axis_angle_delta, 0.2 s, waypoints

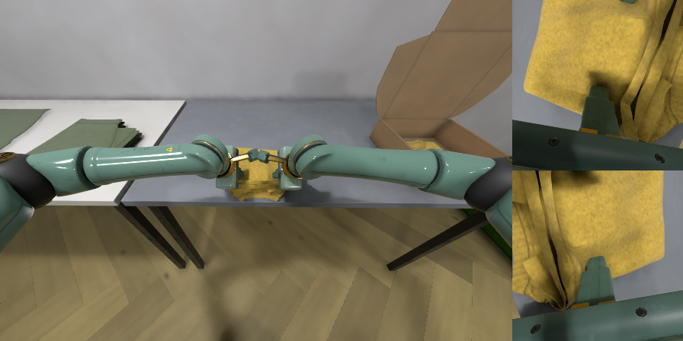R 594 -66 25, 54 24 -81, 83 1 55, 0. L 599 52 26, 55 -24 -80, -83 -1 -56, 0. Base. Head 0 45. Camera 217 0 423, 71 0 -71, 0 -100 0

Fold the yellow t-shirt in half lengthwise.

right position: -0.6 0.0 -0.1; rotation: -0.37 0.90 -0.25 0.1
left position: -0.6 0.0 -0.1; rotation: -0.05 1.00 0.06 0.1; gripper: 0.0
base: 0.0 0.0 0.0
head: 0.1 0.0
